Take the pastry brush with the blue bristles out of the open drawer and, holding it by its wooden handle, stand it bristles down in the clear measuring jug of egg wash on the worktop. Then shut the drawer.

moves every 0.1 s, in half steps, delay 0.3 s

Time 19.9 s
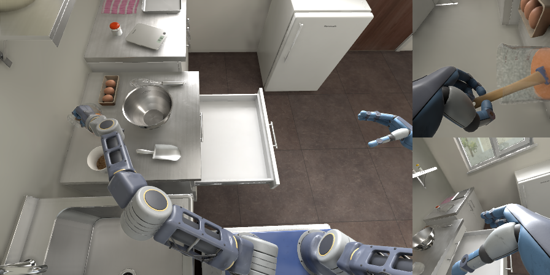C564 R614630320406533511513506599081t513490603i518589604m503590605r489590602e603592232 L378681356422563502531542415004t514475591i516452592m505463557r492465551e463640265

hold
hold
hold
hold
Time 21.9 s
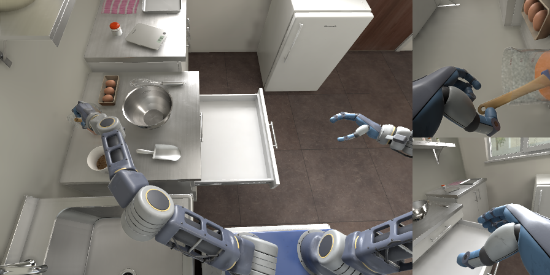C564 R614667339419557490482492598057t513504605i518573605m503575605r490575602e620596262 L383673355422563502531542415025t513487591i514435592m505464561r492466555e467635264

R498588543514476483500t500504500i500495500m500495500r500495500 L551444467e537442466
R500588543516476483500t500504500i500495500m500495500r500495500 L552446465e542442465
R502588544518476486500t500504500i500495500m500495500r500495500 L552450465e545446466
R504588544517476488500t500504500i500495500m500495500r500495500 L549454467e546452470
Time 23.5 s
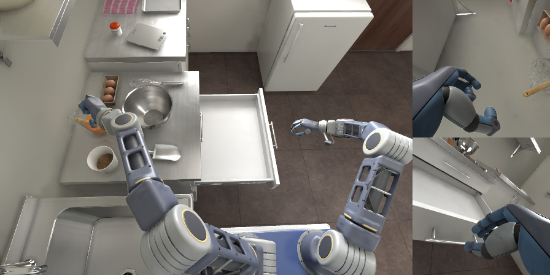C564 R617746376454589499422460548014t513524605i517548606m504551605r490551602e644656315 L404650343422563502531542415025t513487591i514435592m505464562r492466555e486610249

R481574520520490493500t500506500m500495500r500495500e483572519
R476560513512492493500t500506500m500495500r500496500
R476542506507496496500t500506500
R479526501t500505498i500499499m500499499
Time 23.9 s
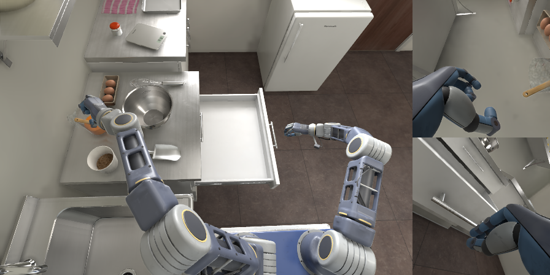C564 R615765383458590512415457531000t513530605i517541605m504545606r490545602e642675320 L404650343422563502531542415025t513487591i514435592m505464562r492466555e486610249

R488512499t500506498m500498499
hold
Rt501506499
Rt501506498
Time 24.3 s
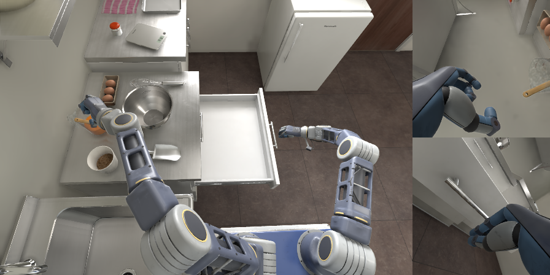C564 R611773384460590514414457528000t512533605i517540605m504541605r490542602e640680321 L404650343422563502531542415025t513487591i514435592m505464562r492466555e486610249

hold
Rt501505498
R500496498t501506499
Rt501506499
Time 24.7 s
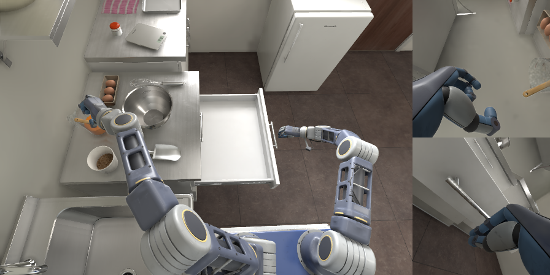C564 R611773384460591514414457528000t512533605i517540605m504541605r490542602e640680321 L404650343422563502531542415025t513487591i514435592m505464562r492466555e486610249

R500496498t501506498
Rt501504498i500501500
hold
Rt501505498i501500500
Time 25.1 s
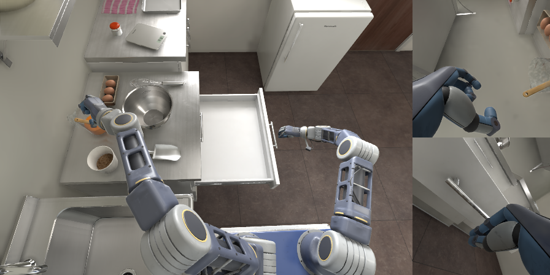C564 R611772384460591514414457529000t512533605i517540605m504541605r490542602e641680321 L404650343422563502531542415025t513487591i514435592m505464562r492466555e486610249

R494498499
R484498498
R469498499
R455498497
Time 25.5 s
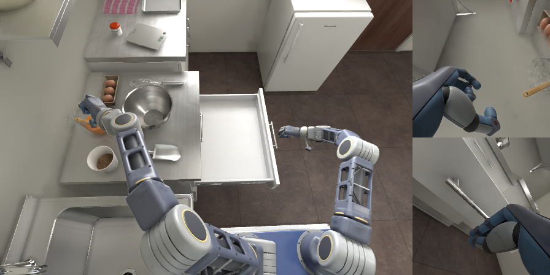C564 R610772383460591514414457529000t512533604i518540605m504541605r490542602e640680321 L404650343422563502531542415025t513487591i514435592m505464562r492466555e486610249

R443498496
R427498495
R413500495
R411500495
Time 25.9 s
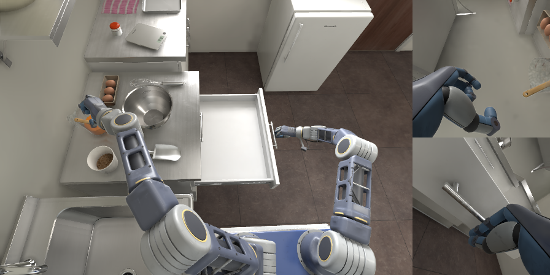C564 R600772383460591514414457529000t512533604i518540605m504538603r490542602e638677322 L404650343422563502531542415025t513487591i514435592m505464562r492466555e486610249

R413500495e454492513
R413500495e454494511
R411500495 L500498498
R411500495
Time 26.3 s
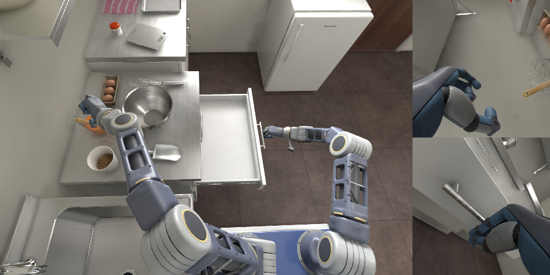C564 R581772383460590514414457529000t512533604i518540605m504539604r490542602e630675325 L404650343422563502531542415025t513487591i514435592m505464562r492466555e486610249

R410500497
R413500495
R413500495
R413500495
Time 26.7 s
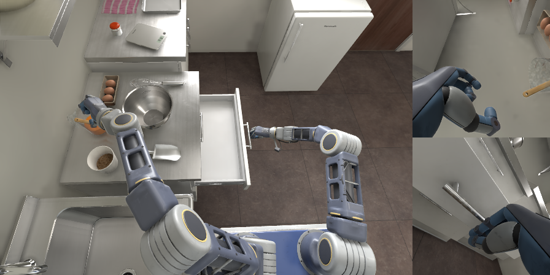C564 R562772382460590514414457529000t512533604i519540605m504539604r490542602e621675327 L404650343422563502531542415025t513487591i514435592m505464562r492466555e486610249

R411500495
R413500495
R413500495e440510502
R413500495e438510499
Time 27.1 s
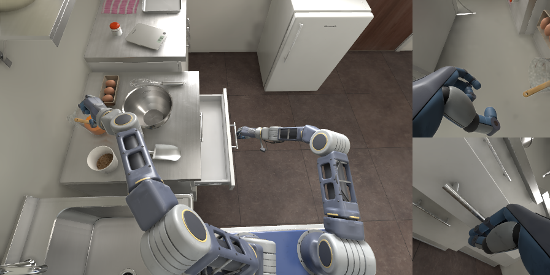C564 R546772382460590514414457529000t512533604i519540605m504539604r490542602e612677328 L404650343422563502531542415025t513487591i514435592m505464562r492466555e486610249

R413500495e445514497
R417500496 L500498498
R427498497
R439500497
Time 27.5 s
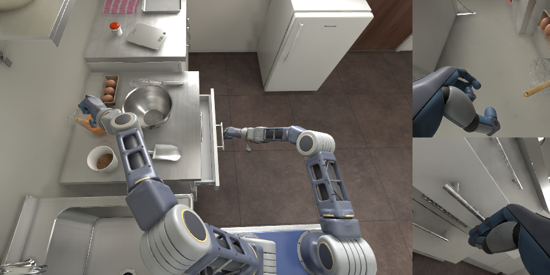C564 R527773381460591514414458529000t512533604i519540605m504539604r490542602e600680328 L404650343422563502531542415025t513487591i514435592m505464562r492466555e486609249

R453498499
R466498498
R478498499
R490498498498500500500
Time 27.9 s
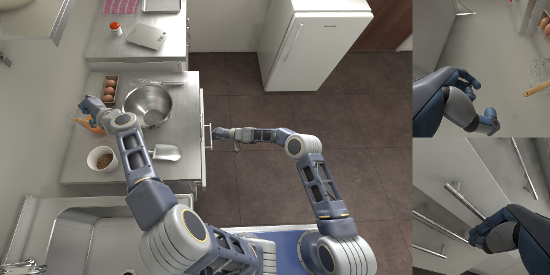C564 R512773381460591514414458529000t512533604i519541605m504540604r490542602e591683327 L404650343422563502531542415025t513487591i514435592m505464562r492466555e486610249

hold
hold
hold
R496498499
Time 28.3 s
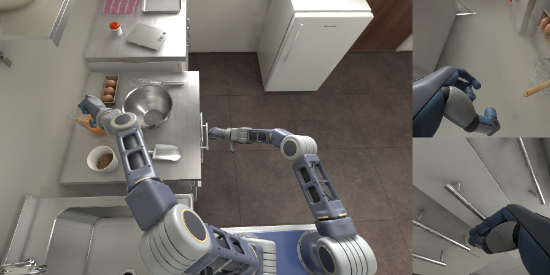C564 R510773381460591513414458529000t512533604i519541605m504540605r490542602e589684327 L404650343422563502531542415025t513487591i514435592m505464562r492466555e486610249

R492498500
R488498499
R486498497
R486498497
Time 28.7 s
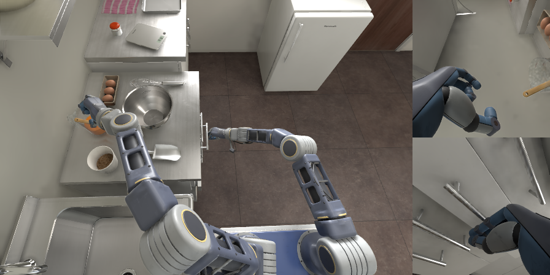C564 R509773381460591513414458529000t512533604i519541605m504539604r490542602e588684327 L404650343422563502531542415025t513487591i514435592m505464562r492466555e486610249

R486498497
R486498497
R486498499
R488498499
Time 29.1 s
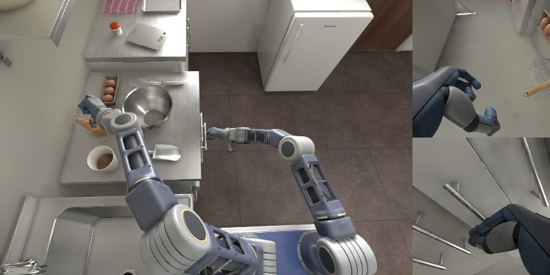C564 R507773381460591513414458529000t512533604i519541605m504539604r490542602e586684326 L404650343422563502531542415025t513487591i514435592m505464562r492466555e486610249

R488498497
R488498497
R490496500
R490498500
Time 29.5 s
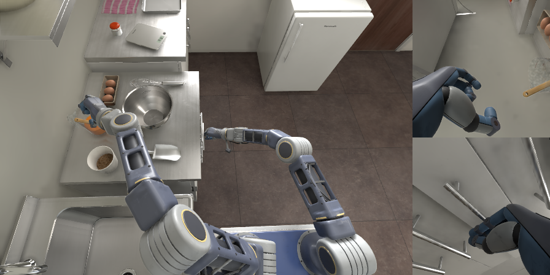C564 R504773381460591513414458529000t512533604i519541605m504540605r490542602e584685326 L404650343422563502531542415025t513487591i514435592m505464562r492466555e486610249

R490498498
R488498497
R484500496
R500498498500500500500
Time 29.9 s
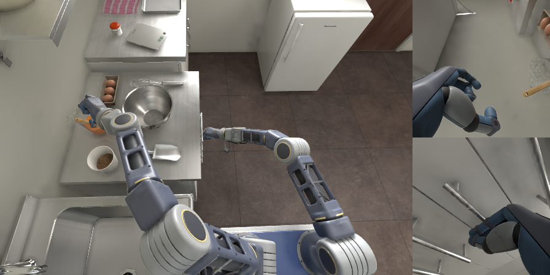C564 R502773381460591513414458529000t512533604i519541605m504539604r490542602e583686325 L404650343422563502531542415025t513487591i514435592m505464562r492466555e486610249

R503500497
Ri499499499
hold
hold
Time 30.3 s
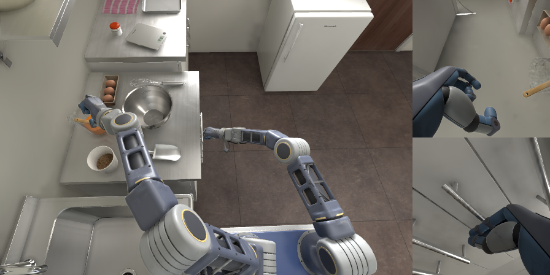C564 R502772381460590513414457529000t513533604i519541605m504538604r490542602e583686325 L404650343422563502531542415025t513487591i514435592m505464562r492466555e486610249

hold
R501500496i500501500
R515500496t500501500i501504501m500506502r499503501
R536498496t499487501i502520504m499519503r499514502
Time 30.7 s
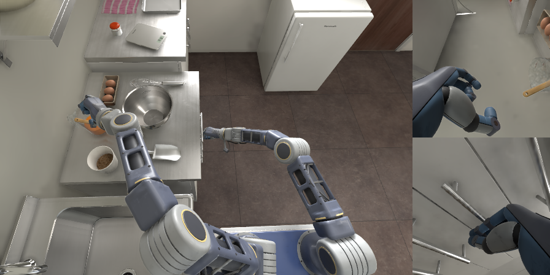C564 R502772381460590513414457529000t512533604i518540605m504538604r490542602e583686325 L404650343422563502531542415025t513487591i514435592m505464562r492466555e486610249

R555490501t500474501i502531502m500528503r499528500
R564484501t500472500i500528500m500526500
R567478502i499519498r501514499
R567474502t500491499i499510498m500510498r501509499
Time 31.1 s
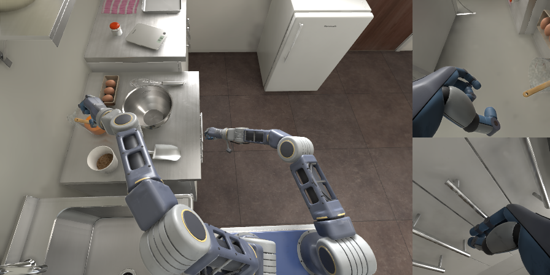C564 R509772381460591513414458529021t512522605i519556608m503555607r489556604e589683327 L404650343422563502531542415025t513487591i514435592m505464562r492466555e486610249

R565470502m500505499
R562468501i499501499
R549472500t501501500
R535480500
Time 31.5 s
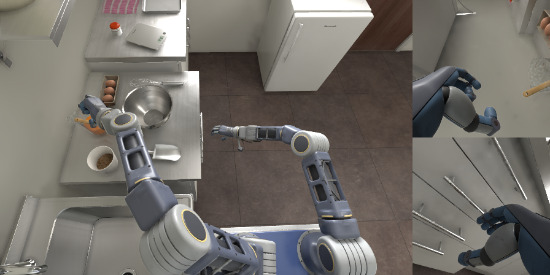C564 R523767381460591513414458529058t512504605i518575606m503573605r489573603e600676328 L404650343422563502531542415025t513487591i514435592m505464562r492466555e486610249

R519488498
hold
hold
hold
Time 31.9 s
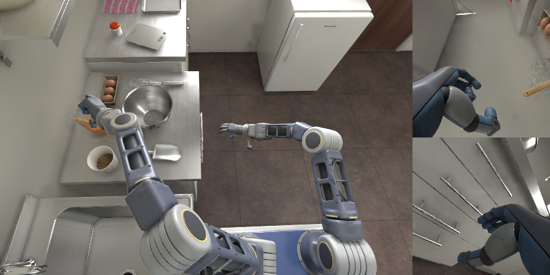C564 R532763381460591513414458529057t513504605i518574605m503574605r489574602e605670328 L404650343422563502531542415025t513487591i514435592m505464562r492466555e486610249

R500498500
hold
hold
hold
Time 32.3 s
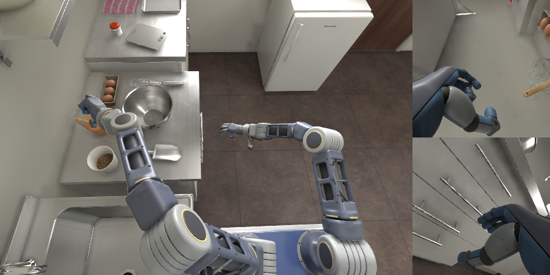C564 R532763382460591513414458529057t513504605i518574605m503574605r489574602e605670327 L404650343422563502531542415025t513487591i514435592m505464562r492466555e486610249

hold
hold
hold
hold
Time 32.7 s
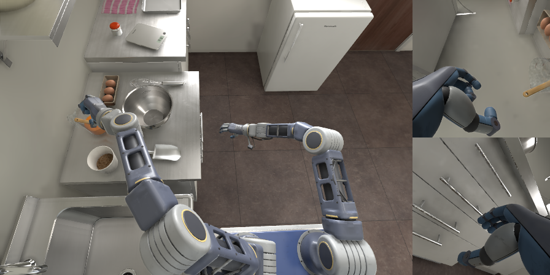C564 R532763382460591513414458529057t513504605i518574605m503574605r489574602e605670327 L404650343422563502531542415025t513487591i514435592m505464562r492466555e486610249

hold
hold
hold
hold
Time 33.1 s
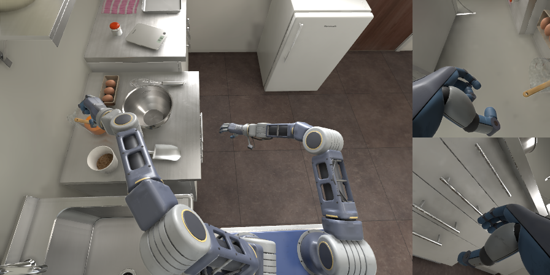C564 R532763382460591513414458529057t513504605i518574605m503574605r489574602e605670327 L404650343422563502531542415025t513487591i514435592m505464562r492466555e486610249

hold
hold
hold
hold
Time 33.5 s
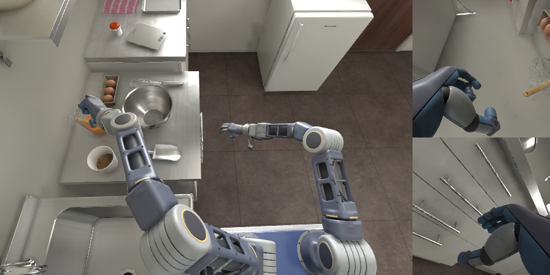C564 R532763382460591513414458529057t513504605i518574605m503574605r489574602e605670327 L404650343422563502531542415025t513487591i514435592m505464562r492466555e486610249

done
